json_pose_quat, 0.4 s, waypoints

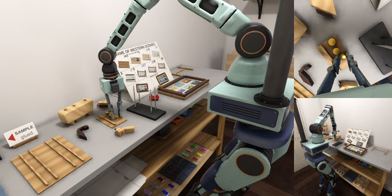R 514 249 31, 0 0 -100, -34 -94 0, 24. Base. Camera -167 747 477, 63 -66 -41, -74 -66 -6
{"arm": {"position": [0.514, 0.249, 0.031], "rotation": [0.000, -0.985, 0.172, -0.001], "gripper": 0.024}, "base": [0.000, 0.000, 0.000]}

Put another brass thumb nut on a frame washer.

{"arm": {"position": [0.514, 0.249, 0.034], "gripper": 0.000}}
